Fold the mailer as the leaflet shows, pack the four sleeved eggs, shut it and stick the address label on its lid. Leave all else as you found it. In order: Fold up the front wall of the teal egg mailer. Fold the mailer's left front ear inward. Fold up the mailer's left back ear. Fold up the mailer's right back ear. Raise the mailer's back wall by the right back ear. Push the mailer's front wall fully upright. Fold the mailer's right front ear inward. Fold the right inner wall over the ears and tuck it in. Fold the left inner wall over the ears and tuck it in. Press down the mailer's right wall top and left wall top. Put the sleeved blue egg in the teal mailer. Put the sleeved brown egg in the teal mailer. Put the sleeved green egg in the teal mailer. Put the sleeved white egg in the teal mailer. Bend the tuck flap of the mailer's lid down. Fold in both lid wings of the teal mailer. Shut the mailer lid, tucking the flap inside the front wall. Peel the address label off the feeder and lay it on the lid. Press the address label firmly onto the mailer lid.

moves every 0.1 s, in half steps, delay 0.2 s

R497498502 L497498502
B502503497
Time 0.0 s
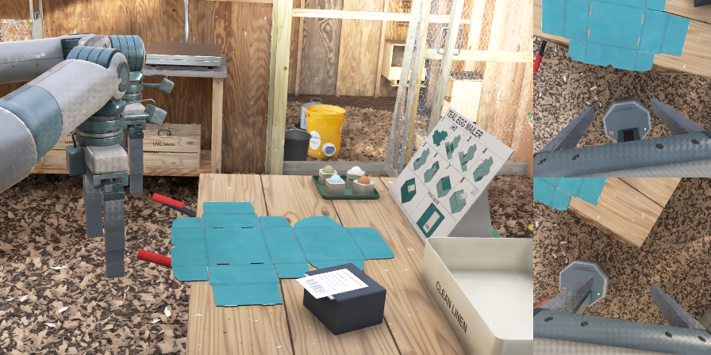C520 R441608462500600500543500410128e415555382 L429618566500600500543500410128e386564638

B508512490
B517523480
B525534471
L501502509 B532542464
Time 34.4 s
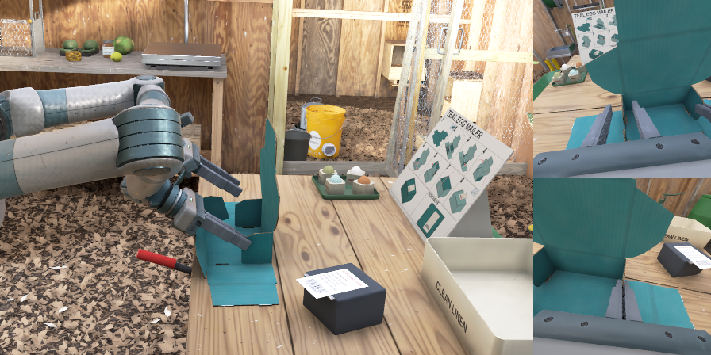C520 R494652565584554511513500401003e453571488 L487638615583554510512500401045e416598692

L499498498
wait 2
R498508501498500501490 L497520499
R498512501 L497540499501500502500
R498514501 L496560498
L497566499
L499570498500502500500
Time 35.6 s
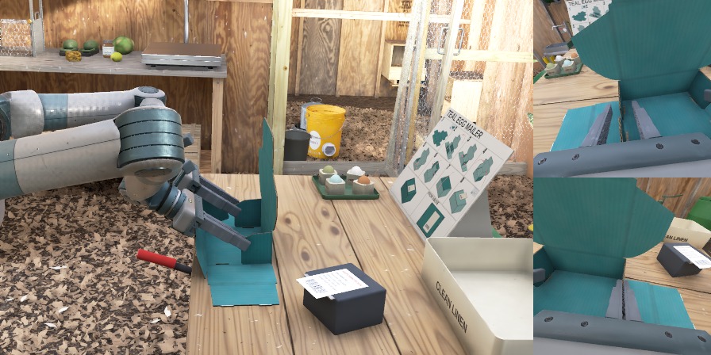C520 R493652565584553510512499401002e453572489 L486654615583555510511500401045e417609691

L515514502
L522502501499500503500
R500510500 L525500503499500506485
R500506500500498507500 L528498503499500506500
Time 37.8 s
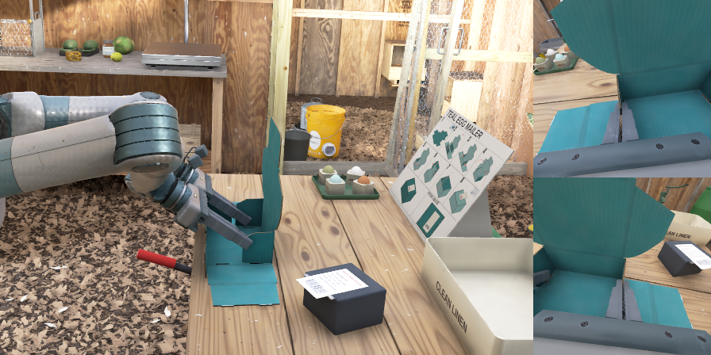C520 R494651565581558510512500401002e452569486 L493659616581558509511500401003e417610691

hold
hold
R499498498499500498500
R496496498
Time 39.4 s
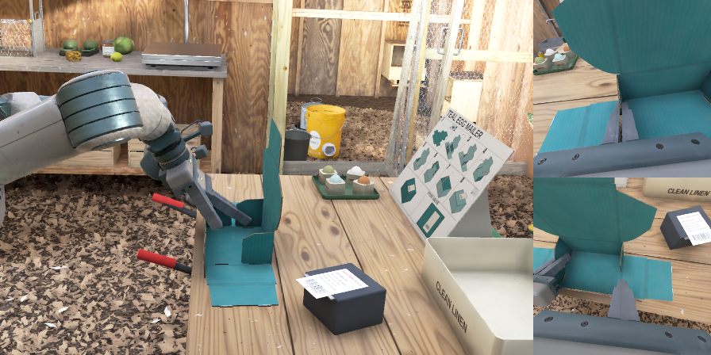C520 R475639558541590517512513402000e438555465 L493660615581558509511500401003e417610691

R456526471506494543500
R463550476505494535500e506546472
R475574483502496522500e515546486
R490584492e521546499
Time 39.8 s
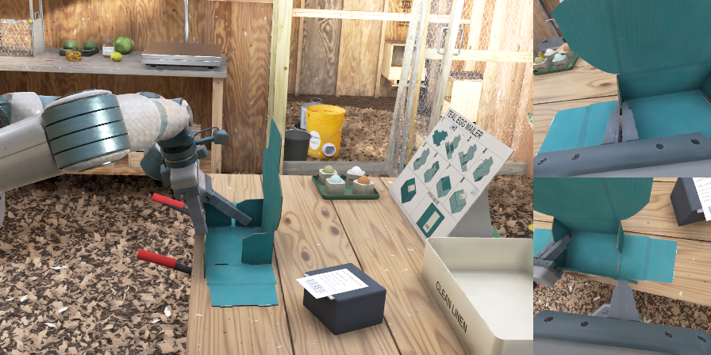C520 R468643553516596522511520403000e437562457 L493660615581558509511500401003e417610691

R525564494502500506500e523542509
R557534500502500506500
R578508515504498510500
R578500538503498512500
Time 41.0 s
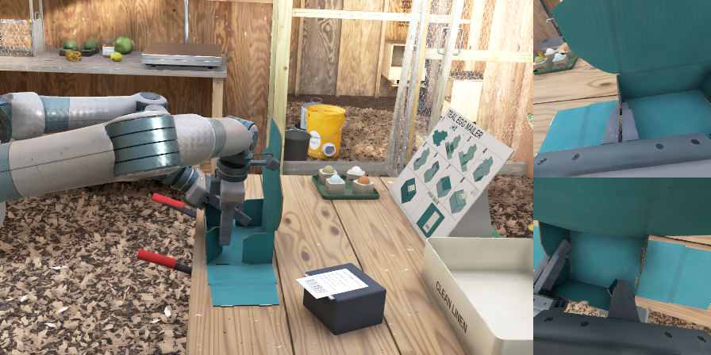C520 R478654574491598517511518402000e452571485 L493660615581558509511500401003e417610690

hold
hold
hold
R501498497
R519498481504500500500
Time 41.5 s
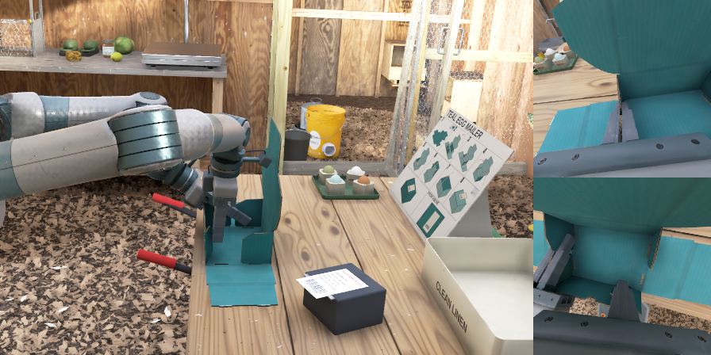C520 R476654575491598516512517402000e452570486 L493660615581558509511500401003e417611691

R537498458505502497500
R548500422505502492500e486512433
R548500396501502487500e477506418
R543500376495502489500e472500418
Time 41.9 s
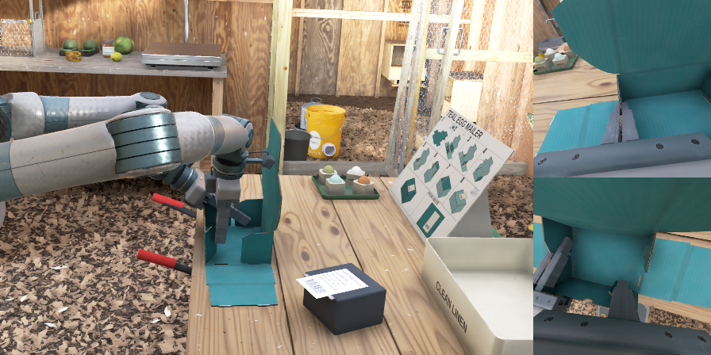C520 R480654571492598518511519402000e451572480 L493660615581558509511500401003e417610691

R540500368487502491500e473500432
R539500367481500496500e476502444
R536504366479500497500e479500456
R532508367477500498500
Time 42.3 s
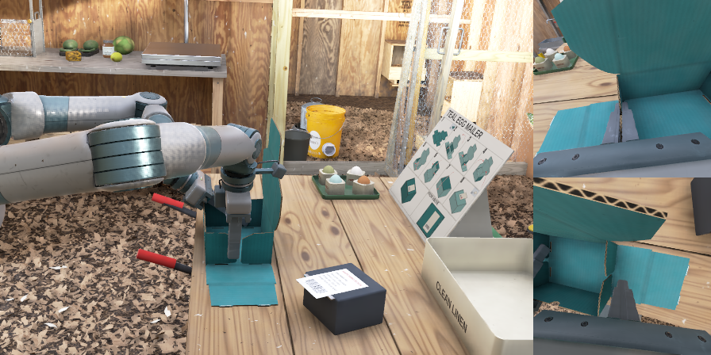C520 R488654550498599515511515402000e446571467 L493660615581558509511500401003e417610691

R527516370475500497500
R518520387477500498500
R513520409480500498500
R507514444487500499500
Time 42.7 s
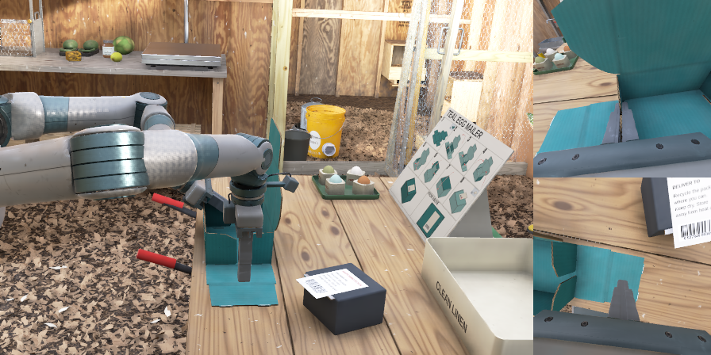C520 R493657528500600502512502401000e442572459 L493660615581558509511500401003e417611691

hold
R497500492
hold
hold
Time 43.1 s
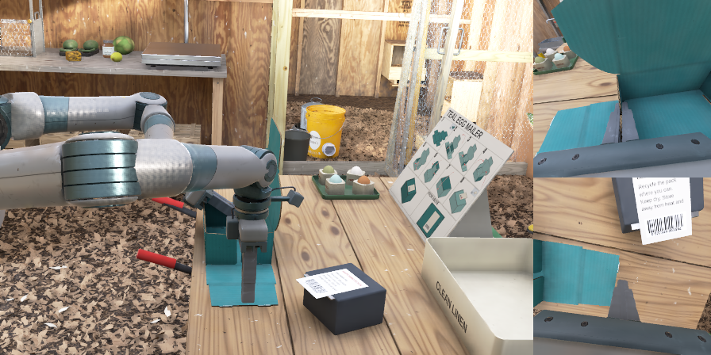C520 R495659518500600495512495401000e441573457 L493660615581558509511500401003e417611691

R498498501
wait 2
R498496504
hold
R498496504
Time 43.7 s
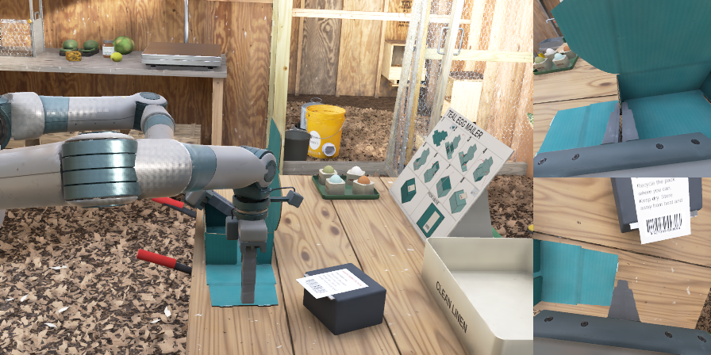C520 R495659518500600495512495401000e441573457 L493660615581558509511500401003e417611691

hold
hold
R496512500e504500507
R496524500499500498500e506506506
R496528500
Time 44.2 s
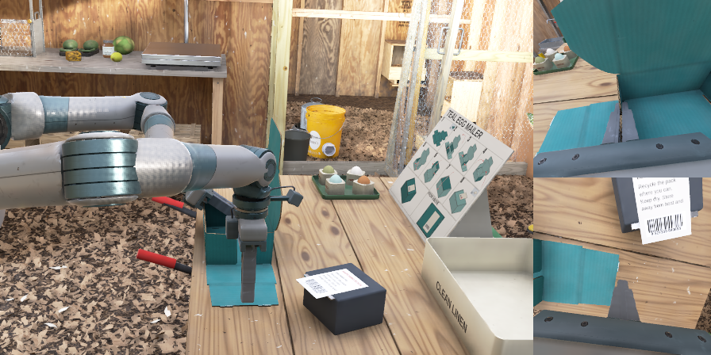C520 R495659518500600495512495401000e441572457 L493660615581558509511500401003e417611691

R496522500
R498516501
R499512503
R498508508
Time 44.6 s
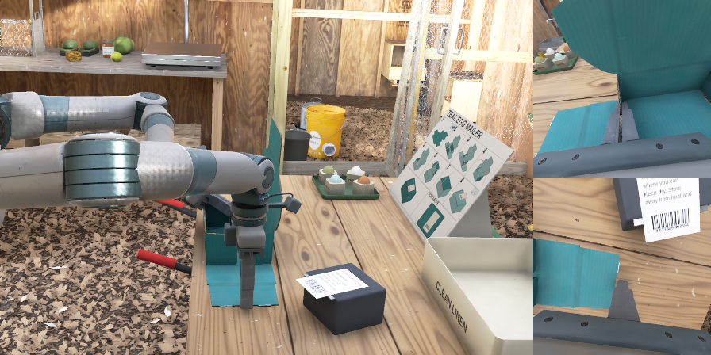C520 R494663518501600495512495401000e442574458 L493660615581558509511500401003e417610691

R497502514
R496502519
R495500522
R496490519
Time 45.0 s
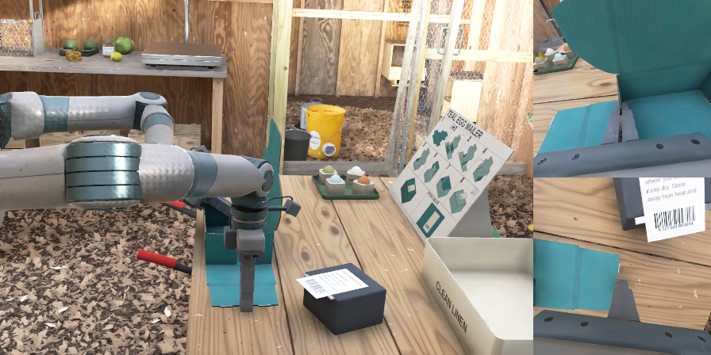C520 R494664519501600494512494401000e443574459 L493660615581558509511500401003e417611691

R496480517506500501500
R496468517515500502500
R496462517528500503500
R495460522538500504500
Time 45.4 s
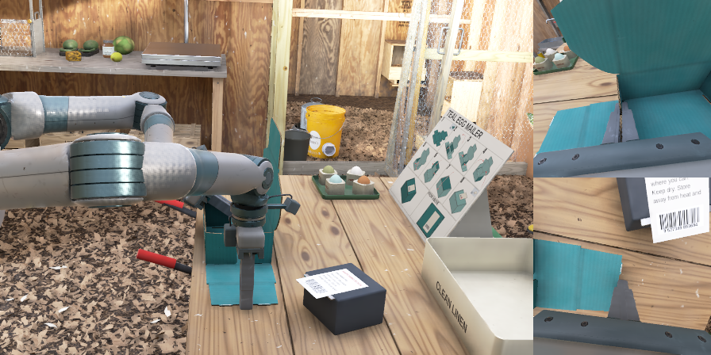C520 R494663521501600495511494401000e443574459 L493660616581558509511500401003e416610691

R494460525543500504500
R494458535543500504500e478520457
R494456546541500505500
R491466565538498504500
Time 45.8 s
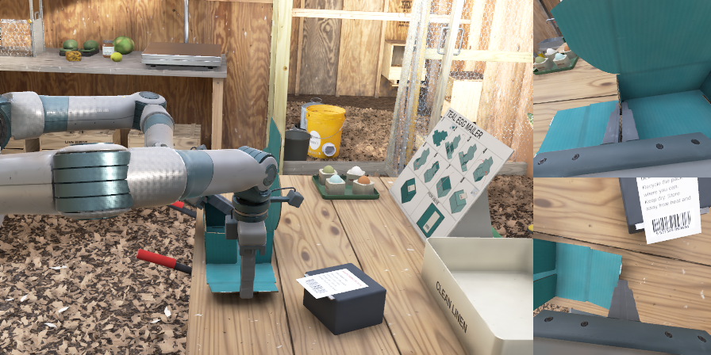C520 R494656523499599514511514402000e438577449 L493660616581558509511500401003e416610692

R490476577535498504500
R489468576528500503500
R489444566525500503510
R489430566523502499500e502492506
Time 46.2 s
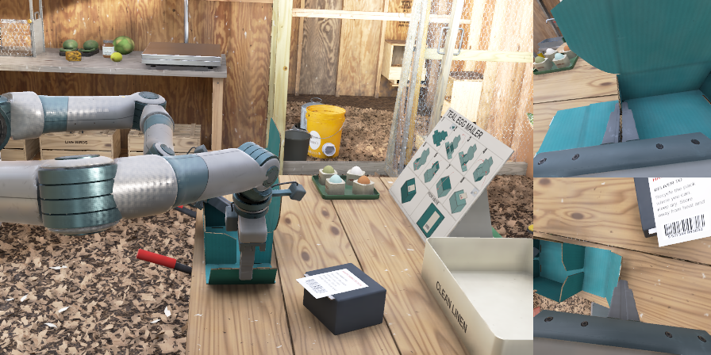C520 R493651532496594535511535407000e437580448 L493660616581558509511500401003e417611691

R488436571525502498533e503490508
R487456581523504495500
R487476588521506492527
R488496593512506490500
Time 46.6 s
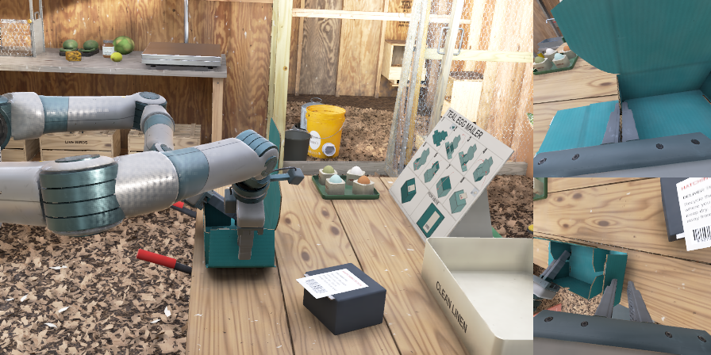C520 R491641544497588547510547412042e437578448 L493660616581558509511500401003e417611691

R488506593508506490503
R488518590505506490500e527490547
R490526585502506489500
R497532566497510483500
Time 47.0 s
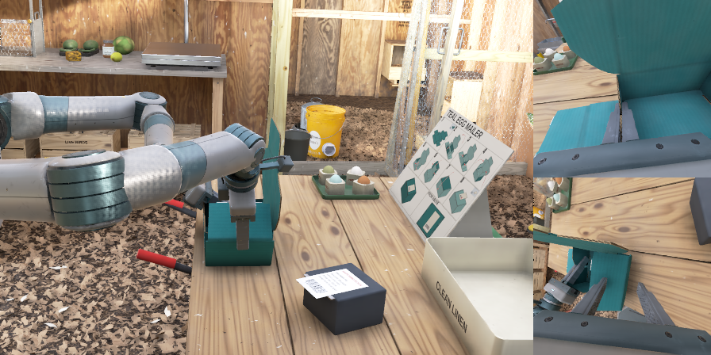C520 R490640559503584554509553416069e441577453 L493660615581558509511500401003e417611691

R507536548490514476500
R515534528485516469500
R520532513482516464500
R523528502480516461500
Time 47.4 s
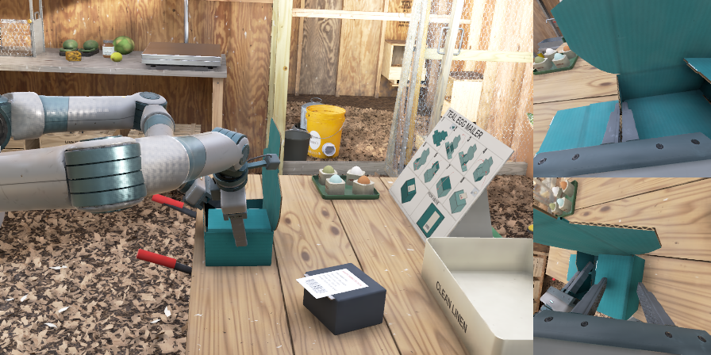C520 R490646570516585551509550414069e443572461 L493660616581558509511500401003e417611691

R524528497479516459497
R525524494477516460500
R525520491475514461500
R527516490474512459489
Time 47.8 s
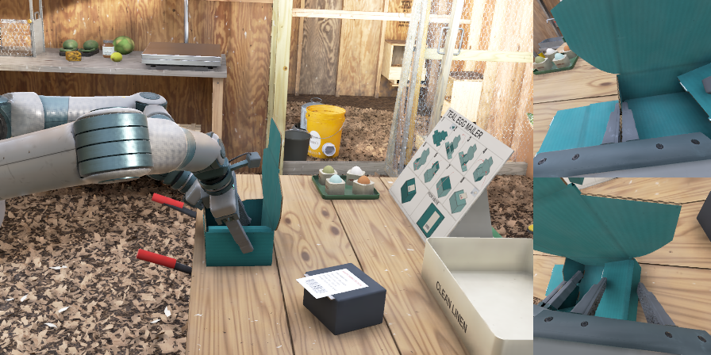C520 R494651571539583539511537408069e445565469 L493660616581558509511500401003e417611691

R526514488474510459478
R525512487474508459500
R525508487473506460490
R521506489471504466488e520502573
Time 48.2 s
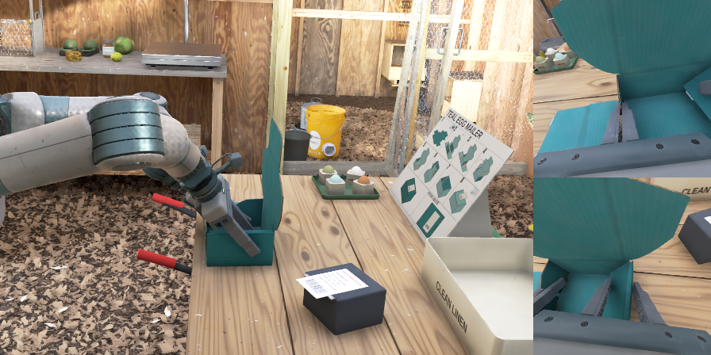C520 R498654569560576524511521403047e448565479 L493660616581558510512500401003e417610690

R519504488472504470500
R512500493481502481500
R506500494
hold
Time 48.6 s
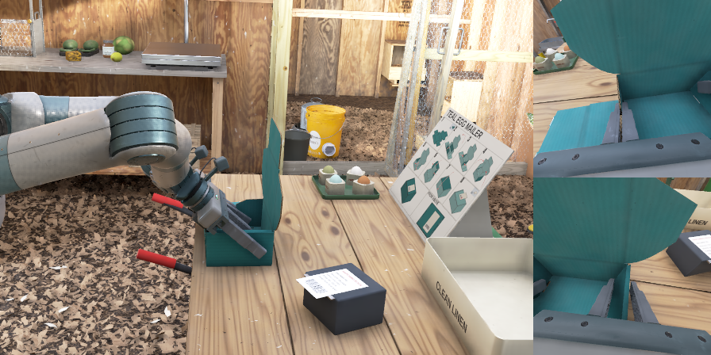C520 R502655567575566511512503401036e451565489 L493660615581558509512500401003e417610690

R499500498499500498489
R499498498
hold
hold
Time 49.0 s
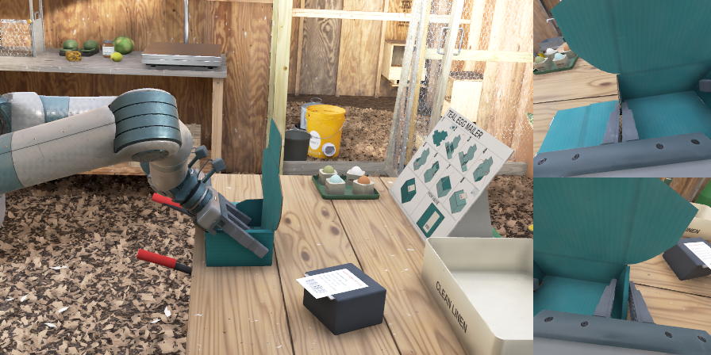C520 R503655567576564509512500401025e451565490 L493660615581558509511500401003e417610690

R499498498500502500475
hold
hold
hold
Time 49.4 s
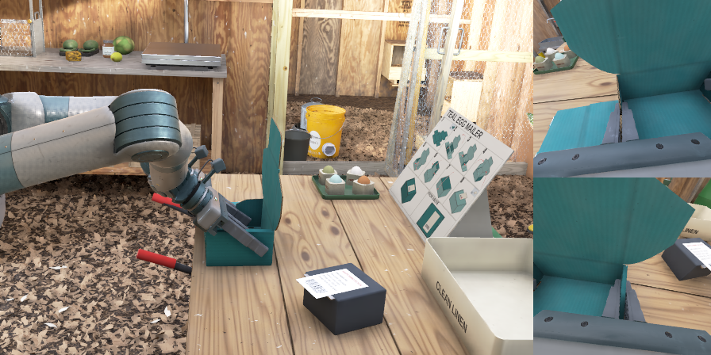C520 R503655566576564508511500401009e451565490 L493660616581558509511500401003e417610691

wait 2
R497498502500500500506 L499500498501500497506
R497500502
R497504502 L498498497
R497510502
R497516502 L497496495
R496522500
R498530501500500496500
R501534502502500492500
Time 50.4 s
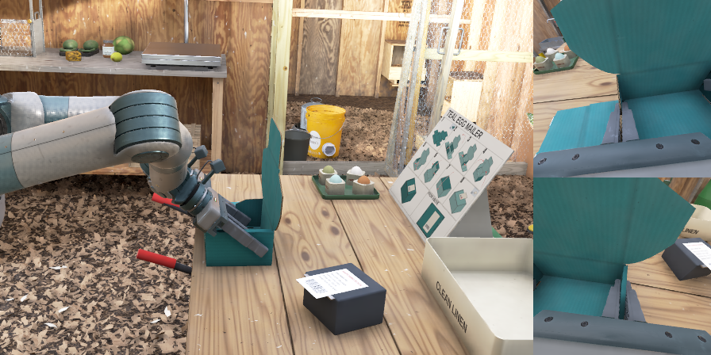C520 R503656566577563509512500401010e452566490 L493660616581558510512500401003e417611690

R504536502501500487500
R504534502503502486500
R506532501502500485506
L501498497
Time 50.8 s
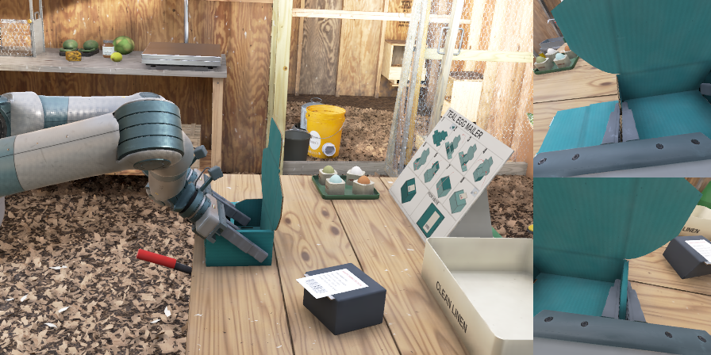C520 R503659566578561509512500401010e453570490 L492660616581558510512500401003e417611690

hold
hold
hold
hold
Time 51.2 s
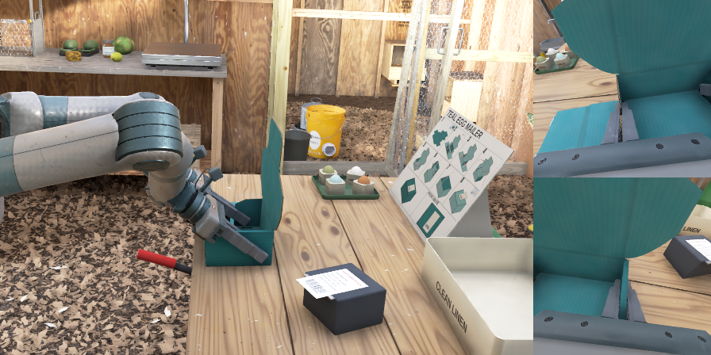C520 R503659567578562509512500401010e453570490 L492660616581558510512500401003e417611690

hold
R504528500502502485490 L502498496500502500490
L502498496500502500527
R502522499499502491500 L500496496
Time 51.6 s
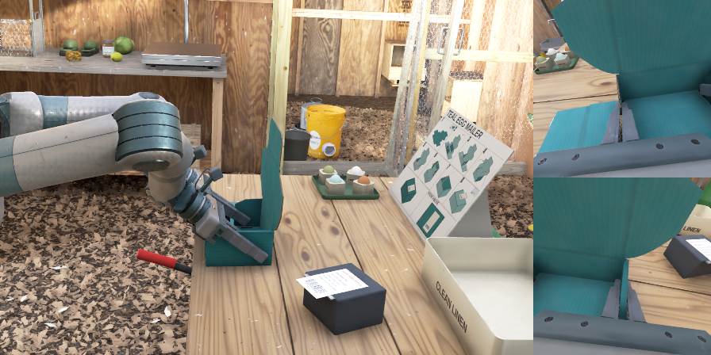C520 R503659567578562509512500401010e453570490 L492660616581558510512500401003e417611690

R500518500501502497500e509526506 L499494498
R500516500499502498500e508524502 L497470499
L494440502
L489408502500500500500
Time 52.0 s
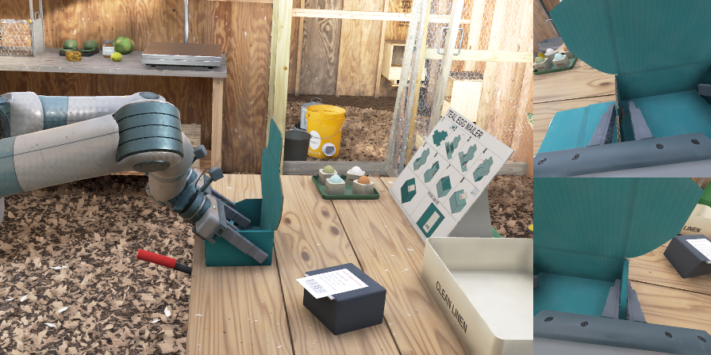C520 R503659566578563509512500401010e453570490 L492658615581558509511500401030e417610690

L484394508499500506500
L479410523499500517500
L473436540499500532500
L470466554497500540500
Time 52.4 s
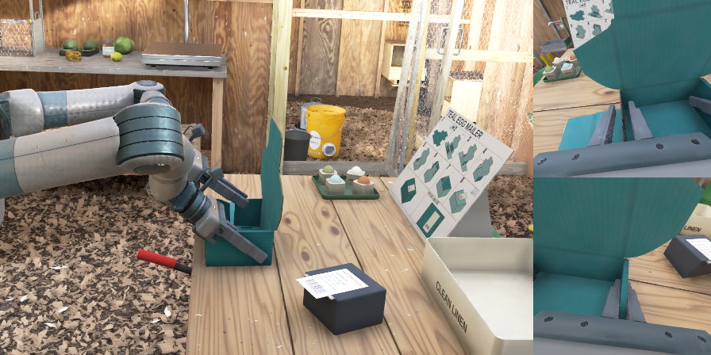C520 R503659566577563509512500401010e453571490 L490643616579560509511500401030e416599692

L466482559494500544470
L467492561494498546500
L467496561494500546500
L472506565496500545500
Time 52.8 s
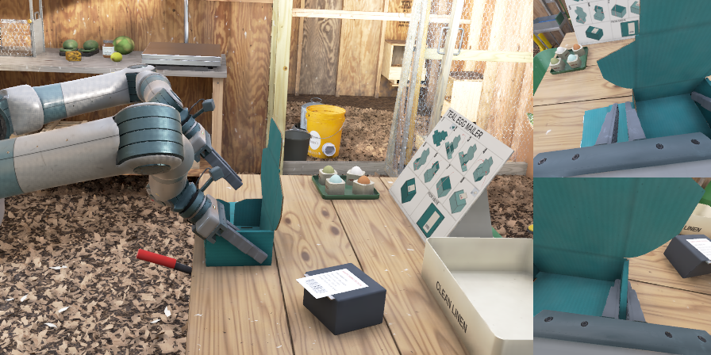C520 R503659566577563509512500401010e453571489 L485638626562578507511501401000e410591699

L478518573497500544500
L485532581498498546500
L487540584500498545500e490506511
L488544586500498545500e498508504
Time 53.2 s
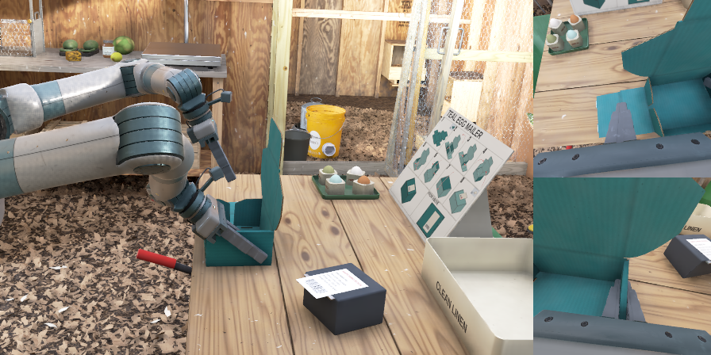C520 R503659566577563509512500401010e453571489 L481640638539592506511501401000e406589703

L488544586500498545500e503508498
L490546585499498543500
L491550579500498540500
L492558559500500531500
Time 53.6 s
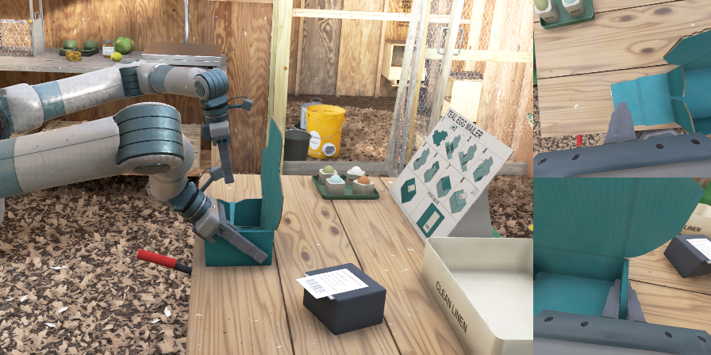C520 R503660566577563509512500401010e453571489 L479648653513599505511504401000e405590703

L495562534502500518500
L497546514
L499524506
hold
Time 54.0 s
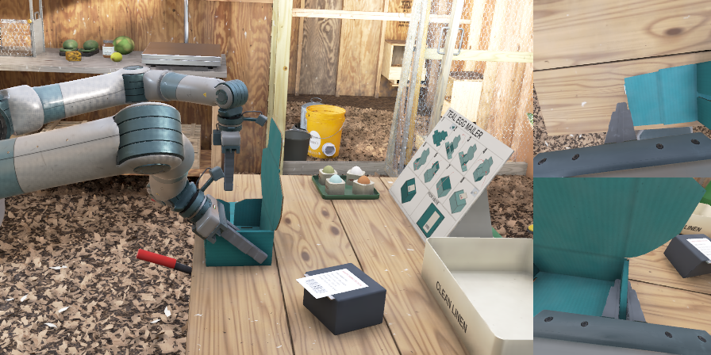C520 R503660566577563509512500401010e453570489 L478658661499600505511505401000e407595702

hold
hold
L496512500
L493526500500498500500
L493530500
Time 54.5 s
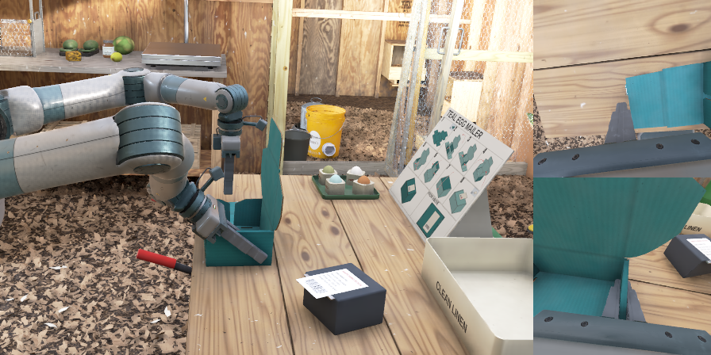C520 R503660566577563509512500401010e453571489 L478659661499600505511505401000e406595703

L497522499
L499516498
L498514497
L499510491
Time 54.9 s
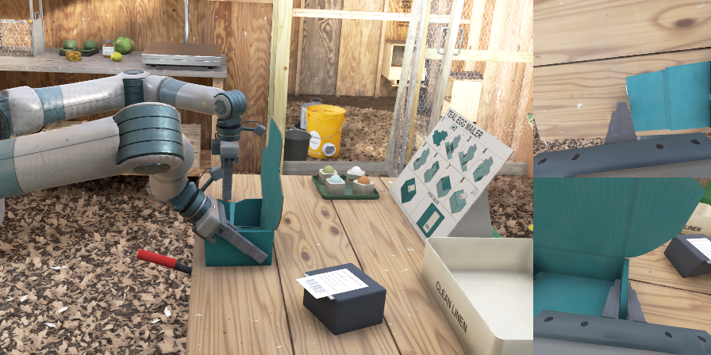C520 R503660566577563509512500401010e453571489 L477663661499600505512505401000e406598703

L501504487
L502504480
L502502477
R503514501501502494500 L502492480
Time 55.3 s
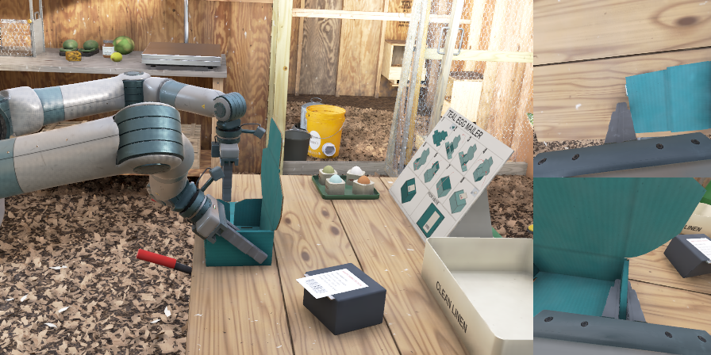C520 R503660566577563509512500401010e453571489 L477664661499600506512506401000e407598703

L500480486494500499500
L499468484485500498500
L500462481472500497500
L502464477464500495500
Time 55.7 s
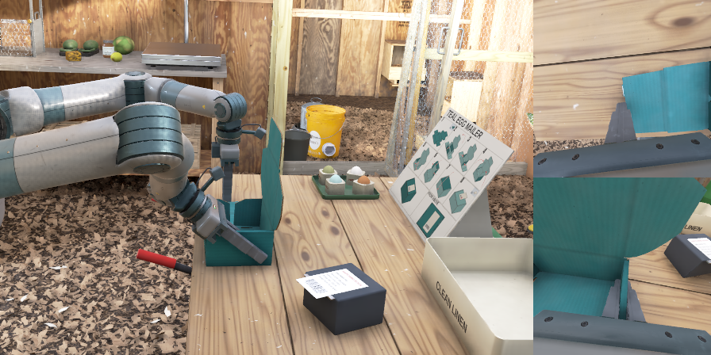C520 R503660567577563509512500401010e453570489 L477663659499600505512505401000e407597703

L502464473459502495500
L503460463456502494500
L505456452459502495500
L508468434462500496500
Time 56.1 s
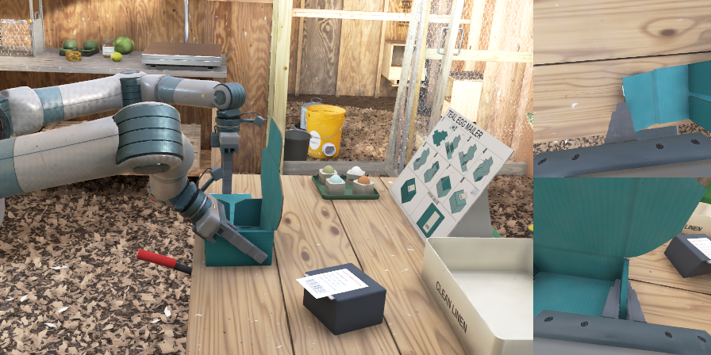C520 R503660567577564509512500401010e453571489 L477657657502599486512486402000e402599708

L508478419466500495500
L510468423472500497500e507508493
L508444434475500497510e511492491
L508432434476500496500
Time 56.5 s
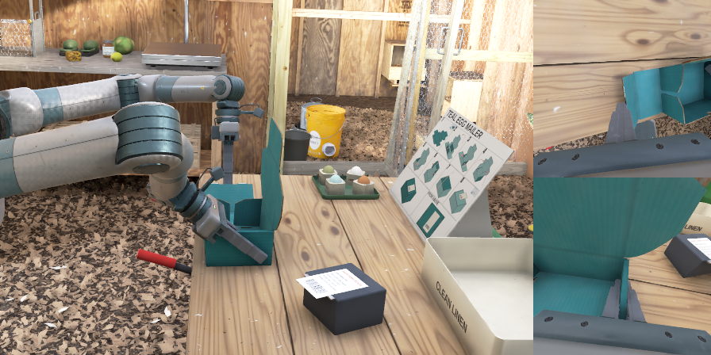C520 R503660566577564509512500401010e453571489 L479651647504594466512465407000e401601708

L508438426476498492540
L509460416479496489533
L510478411483494487528
L510496406490494488500
